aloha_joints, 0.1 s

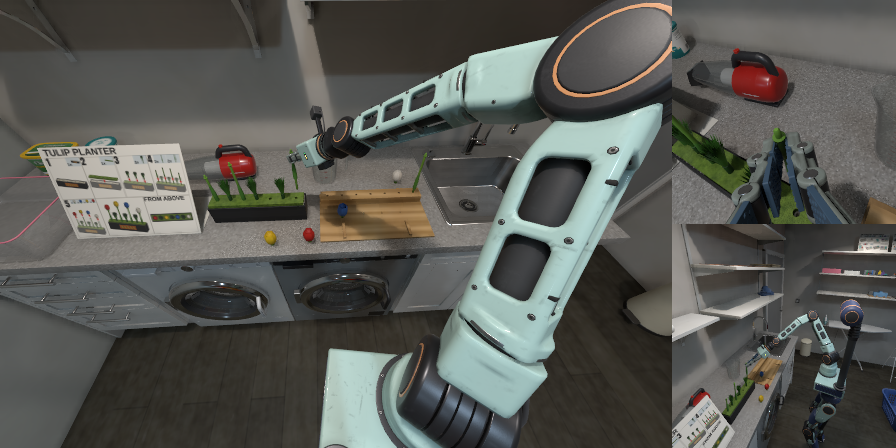R joints 28 35 60 113 7 -2 137, 594 322 243, 54 63 -56, 76 -65 0, 7. Torso joints 430. Base. Camera -4 142 652, 64 6 -77, 9 -100 0
[0.482, 0.606, 1.046, 1.967, 0.121, -0.035, 2.386, 0.05, 0.430, 0.000, 0.000, 0.000]

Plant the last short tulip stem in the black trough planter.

[0.486, 0.603, 1.052, 1.987, 0.123, -0.051, 2.386, 0.00, 0.430, 0.000, 0.000, 0.000]
